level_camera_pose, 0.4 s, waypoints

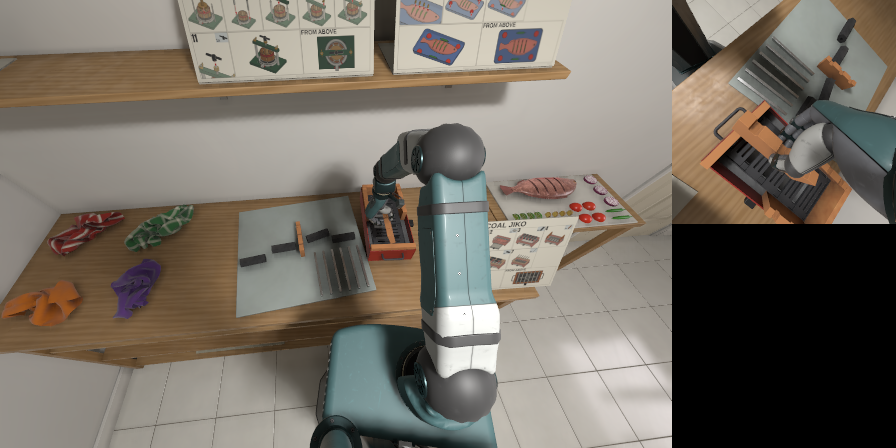R 184 737 531, 60 80 6, -79 60 -8, 15, tips 16 31 123, 21 61 125, 5 61 125. Base. Head 7 55. Camera 953, 0 82 57, 100 0 0
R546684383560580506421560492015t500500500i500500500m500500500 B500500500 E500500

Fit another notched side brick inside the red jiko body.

R566686390560580502420560497000t501511497i500491497m500494497
